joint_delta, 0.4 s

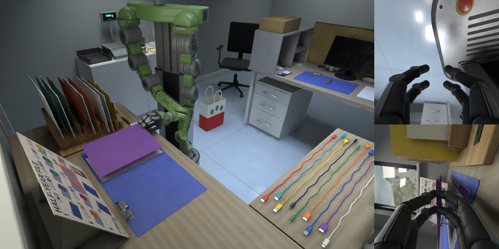R joints -70 21 23 35 49 111 57, 486 184 923, 94 -34 9, 4 -16 -99, 0, tips 18 -5 145, 18 5 145, -18 6 145, -18 -5 145. L joints 2 -25 11 43 156 58 -115, 42 226 404, -33 11 -94, -26 -97 -2, 29, tips 18 23 146, 18 -22 147, -18 -22 147, -18 22 147. Torso joints 662. Base. Camera 1228 860 1576, -73 -41 -55, -49 87 1

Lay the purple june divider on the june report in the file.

R500503501491500495466500t500525484i500465475m500464473r500534475 L500500500500500500500501t500500501i500499500m500499500r500501500
